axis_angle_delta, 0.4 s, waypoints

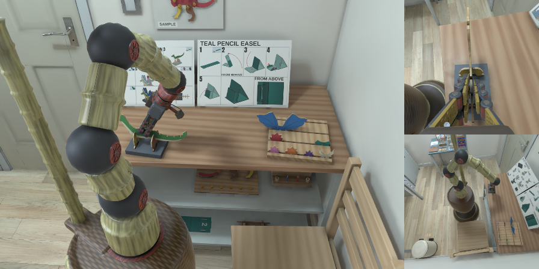R 374 269 836, -20 47 -86, 92 39 0, 8. Base. Camera -314 -550 1691, 60 47 -65, 59 -81 -4

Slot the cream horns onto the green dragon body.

position: -0.1 -0.1 0.0; gripper: 1.8
base: 0.0 0.0 0.0
